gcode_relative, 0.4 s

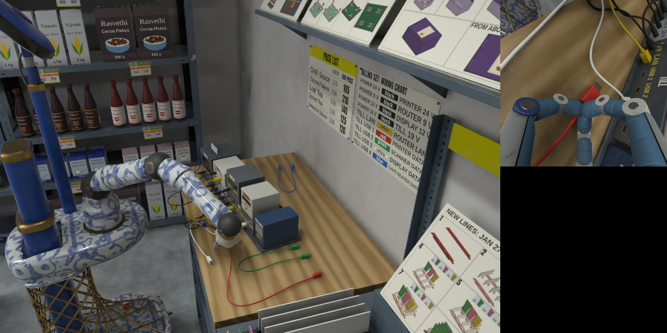R 450 -339 881, 19 65 -74, 93 12 34, 1, tips 0 -10 133, 5 2 131, -7 5 134. Base. Camera 46 -1435 1790, 37 81 -46, 90 -43 -2

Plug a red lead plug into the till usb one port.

G91 G1 X5.1 Y23.1 Z26.9 A0.9 B-0.1 C-11.8 S0.0
M100 (middle) -1.0 0.5 0.5
